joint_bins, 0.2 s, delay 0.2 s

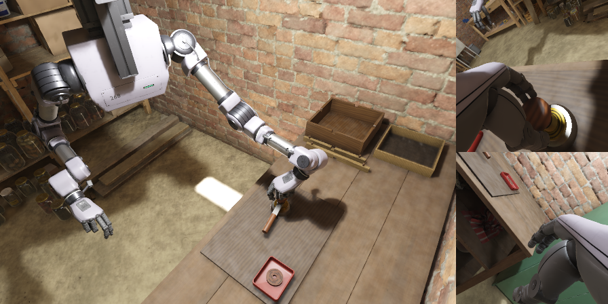R joints -46 22 132 20 -30 -24, 289 -292 138, 35 -8 -93, 82 51 26, 66, tips 15 6 125, 24 87 125, 5 87 126, -11 40 66, -27 38 59. L joints 37 19 49 46 -109 -122, 487 375 97, 0 0 -100, 41 91 -1, 56, tips 15 -11 124, 24 -82 125, 5 -82 125, -11 -40 65, -27 -37 59. Torso joints 785. Base. Camera 1032 -110 982, -67 33 -66, 49 87 -8

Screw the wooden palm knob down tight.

128 128 128 128 128 128 176 128 128 128 128 128 128 128 128 128 128 128 128 128 128 128 128 128 128 128 128 128 146 128 128 128 128 128 128 128 128 128 128 128 128 128 128 128 128 128 128 128
